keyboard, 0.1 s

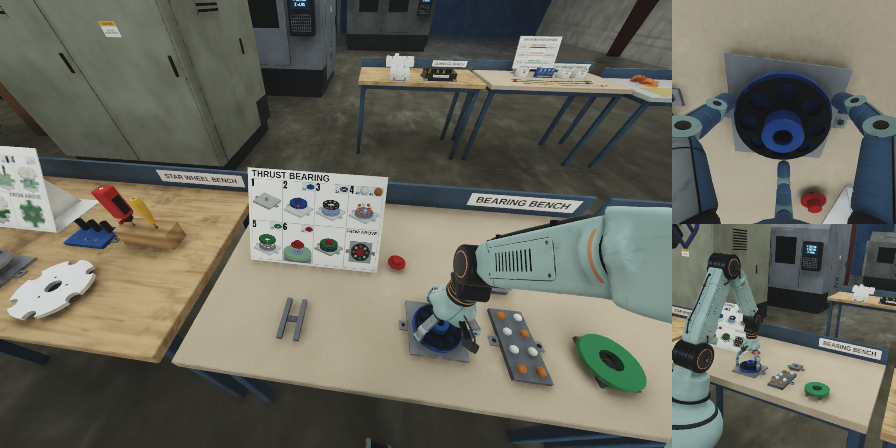R 260 593 238, 0 100 0, -86 0 51, 118, tips 0 -67 146, 58 33 147, -58 33 146. Base. Camera 632, 0 70 71, 100 0 0

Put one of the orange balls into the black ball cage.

> r7 x1
